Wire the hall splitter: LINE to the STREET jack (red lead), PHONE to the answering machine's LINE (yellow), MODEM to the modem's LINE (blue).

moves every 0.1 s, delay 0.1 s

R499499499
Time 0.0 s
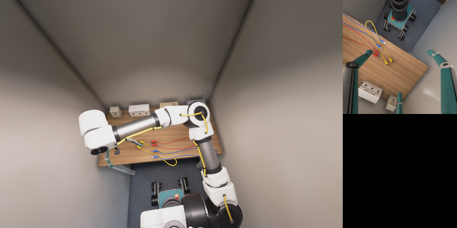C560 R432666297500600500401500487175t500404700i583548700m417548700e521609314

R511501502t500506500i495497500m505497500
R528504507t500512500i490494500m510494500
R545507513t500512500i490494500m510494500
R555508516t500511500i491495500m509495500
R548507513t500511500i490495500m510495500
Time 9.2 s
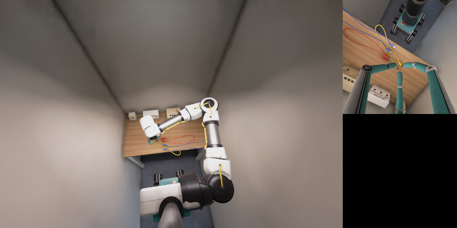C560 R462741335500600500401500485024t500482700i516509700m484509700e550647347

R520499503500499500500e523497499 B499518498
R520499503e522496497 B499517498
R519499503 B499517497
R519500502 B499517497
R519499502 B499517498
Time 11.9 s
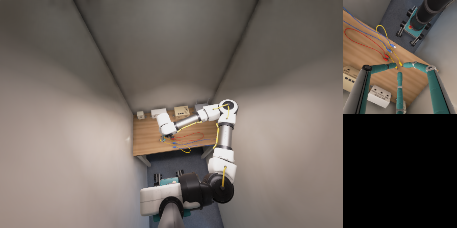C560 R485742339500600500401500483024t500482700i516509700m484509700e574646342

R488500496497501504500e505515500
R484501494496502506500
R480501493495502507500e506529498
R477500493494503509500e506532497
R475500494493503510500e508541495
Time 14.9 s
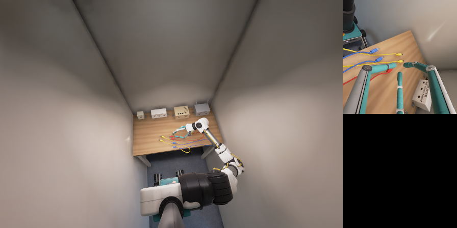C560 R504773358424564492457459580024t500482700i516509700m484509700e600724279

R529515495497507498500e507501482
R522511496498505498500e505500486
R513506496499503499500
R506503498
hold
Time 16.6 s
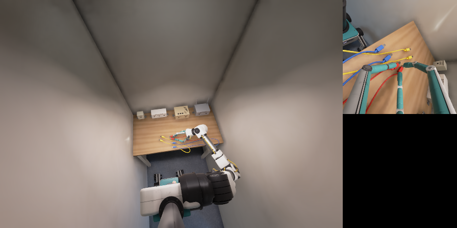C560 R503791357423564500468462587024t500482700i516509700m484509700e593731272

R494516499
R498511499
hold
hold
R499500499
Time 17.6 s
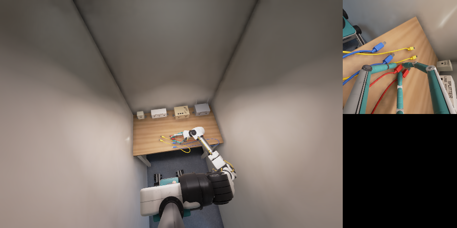C560 R500798357423564501469462587024t500482700i516509700m485509700e589734272

Rt500504500i505503499m507496498
Rt500505500
Rt500506500i505503500m507496498
Rt500507499i506503500m506496498
Rm506495498
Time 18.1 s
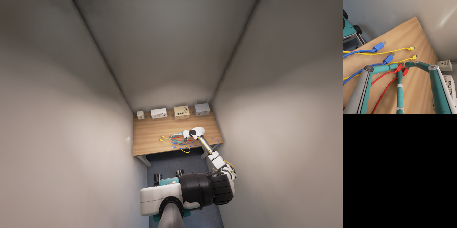C560 R500798357424564501469462587021t500486700i521512699m490507698e589734272

hold
Rm504494499
hold
hold
Rm503493498
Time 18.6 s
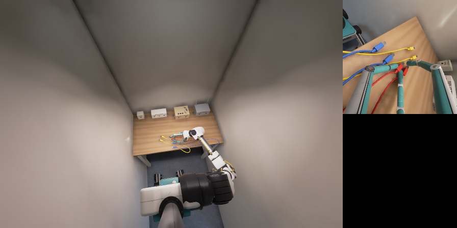C560 R500798357423564501469462587023t500487700i525514699m491507699e589734272

R499498499t500502499i496498500m498499500
R499497499i491495500
R499495499i490495500
R500493499i490495500m499499500
R500490499t500501500i490494500
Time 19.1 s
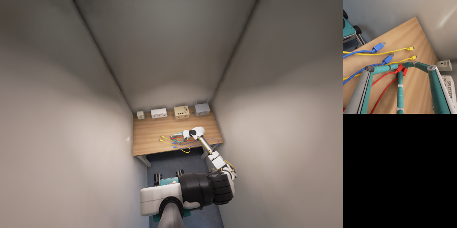C560 R500798357423564501469462587017t500488700i516510699m489508699e589734272

R499486499t500504499i498499499m504496499
R499482499t500509497i495496497m511492496
R499478499t500514494i490494494m517489492
R499480499t500514495m516488493
Rt500514495m514485493
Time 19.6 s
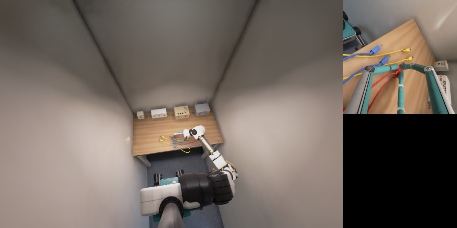C560 R500793357424564501469462587008t500490699i507504696m491509699e591733272

hold
Rt500511496i496498499m511485494
Rt500509498i499500501m508486496
Rm508485496
Rt500510497i499500500
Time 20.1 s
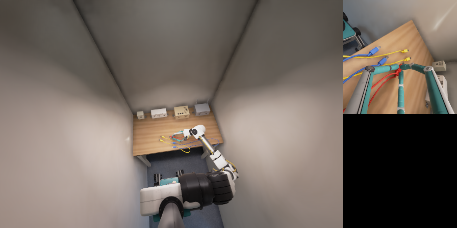C560 R500790357424564501469462587007t500490699i507504696m491509699e592732272

Ri498500499
hold
Rt500511496m509485494
Rm510484494
R499497499502499504500t500512496i498499499
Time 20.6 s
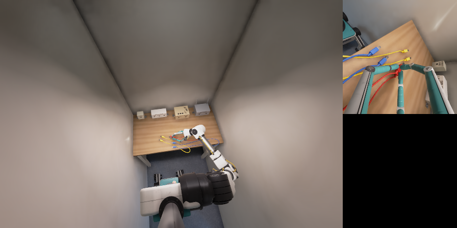C560 R500790357423564501469462587007t500490699i506504696m490508699e592732272

R500494500504498511500
R499489501506496518500m511483493
R498484504506496522500t500513495i498499499
R495479507504496524500
R492474511501496525500i497499499m512483493
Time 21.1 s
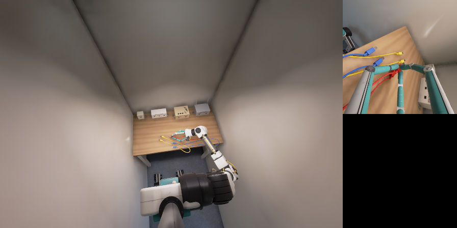C560 R499786358413550501474452584006t500490699i505503696m490508699e591733271

R488469515497497525500
R484465518494498525500m512482492
R480463519490498523500m513481492
R478463520487499522500t500514495
R475464520485500520500i497498499
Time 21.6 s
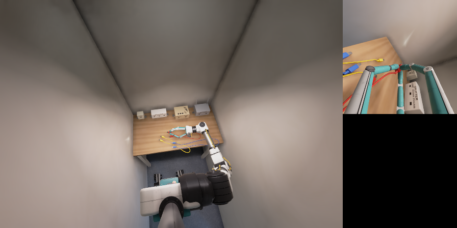C560 R493772364402518496487451586006t500490699i505503696m490507699e583735278

R473467521483501518500
R471469520481502516500
R469473519479502515500i498499500m513481492
R468476518478503514500
R468479517478504512500
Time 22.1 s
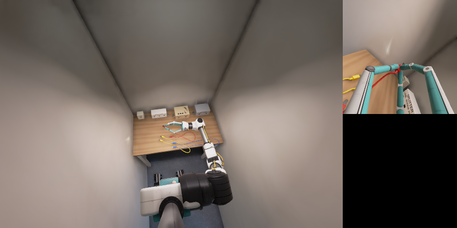C560 R484759371400496496498469595006t500490699i505503696m490507699e573736287

R468482517478505511500
R467486515477505510500
R467489514477506509500
R466493513476506508500
R466496512476506508500
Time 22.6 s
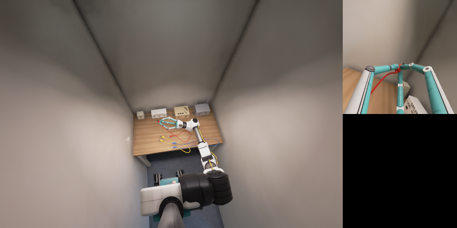C560 R471751380402480507507503600006t500490699i505503696m490507699e563738289

R466499512476507507500
R466502511476507507500
R466504510476508506500
R466507509477508505500i499499500
R466509508477509505500
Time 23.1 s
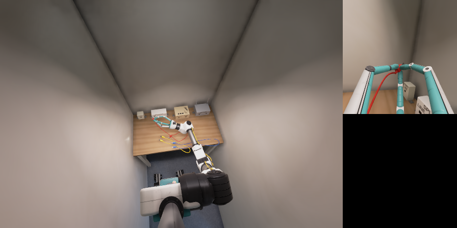C560 R458751386406475523513536592006t500490699i505503696m490507699e555740286

R466512507477509504500
R466514507476509504500
R467517507476510504500
R466519506476510504500
R466522506477511503500e485503493
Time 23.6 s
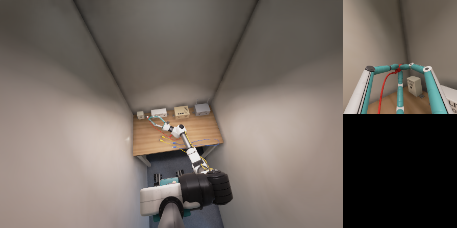C560 R445757391411480541520564574006t500490699i505503696m490507699e547743281

R466524505477511502500e486501495
R467526505477511501500
R467527505477512501500
R467529505477512501500t499514495i500499500m514482492
R468531506477513500500
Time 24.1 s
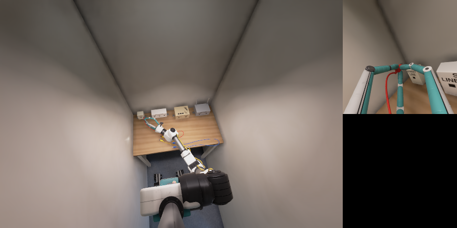C560 R434767394418491556526583550006t500490699i505503696m490507699e541743280

R468532506478514499500t500516494i492496496m518488492
R470533508479514498500
R474533509480514497500
R480529511483514496500
R486524511486512495500
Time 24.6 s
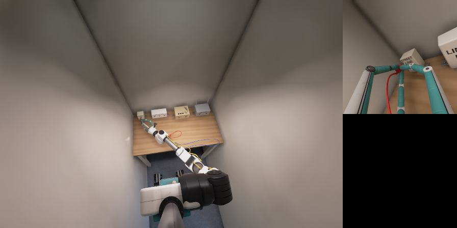C560 R422782399431512571532593516006t500491699i505504696m492510699e536740288

R491518508489509495500
R494511505493506496500
Rt500510497i498498499m511488495
R498502501
hold
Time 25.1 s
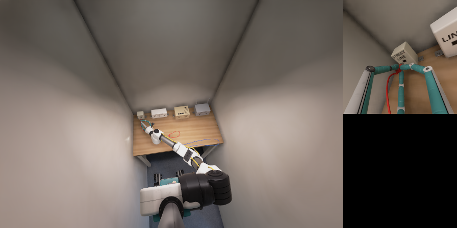C560 R420789402439524576538593501006t500491699i506504696m492510699e533734299

hold
hold
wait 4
R498498503498506502500
R498498506497510503500
R496500506497510503500
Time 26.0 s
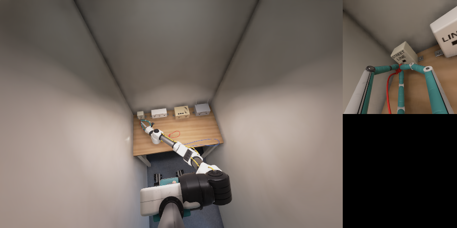C560 R420789402440525576538593500007t500491699i506504696m492510699e532734299

R495502505498507502500
R495503504
R495502504
R495502503
R496501502
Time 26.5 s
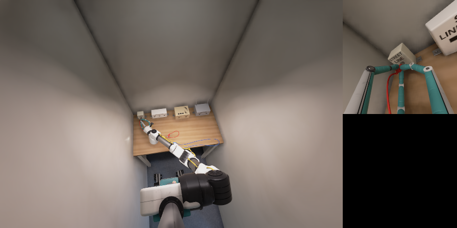C560 R419790405447525581535594494007t500491699i506504696m492510699e525734296

R499501502500499500500
R501500502500497500500
R503501503500495500500i496498499m512487495
R503502504500494500500t500512496i494497498m514487494
R504503505500494500500t500514495i492496497m515486492
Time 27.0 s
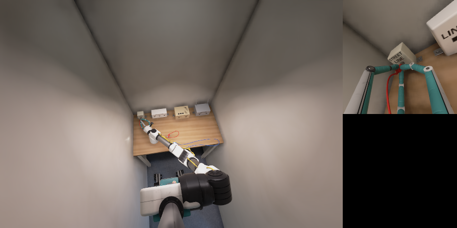C560 R419791406445525579535594495007t500491699i506504696m492510699e525733298

R503503505500494500500t500515495i491495497m516485492
R502502505
R501502505
R500501505
R499501505
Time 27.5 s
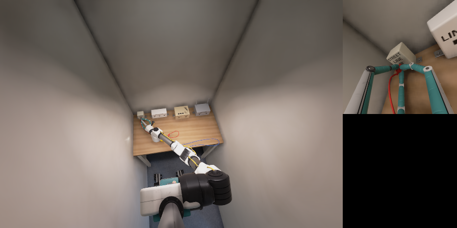C560 R419791407439525576535594497006t500491699i506503696m493510699e527732300

hold
hold
hold
hold
R499499501t500514495i492496497
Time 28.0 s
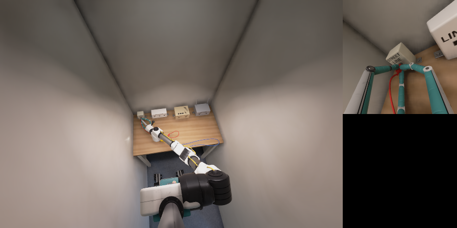C560 R419792408439525575535594497006t500491699i506503696m493511699e526732301

R498498499500500499500t500509497i496498499m510488495
R496497496501502494500t500498499i504503502m500494498
R495497493503504489500t500491501i509506504m493498500
R494497492504506484500t500490501i510506503m491498500
R494498490505507480500t500492501m491498500
